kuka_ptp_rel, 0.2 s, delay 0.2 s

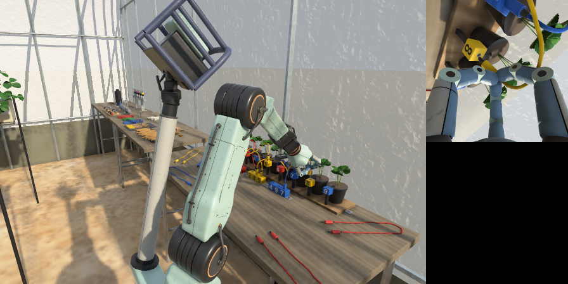R joints -22 2 107 -60 22 67, 582 147 140, 74 0 -68, 68 4 74, 0, tips 0 -7 130, 9 3 134, -8 3 134. Torso joints 68. Base. Camera -275 -479 561, 50 81 -30, 85 -52 -1

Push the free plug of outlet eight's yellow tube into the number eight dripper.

PTP_REL {A1 0.27, A2 -0.15, A3 2.39, A4 -11.69, A5 -2.40, A6 12.21}
GRIP(5.0)
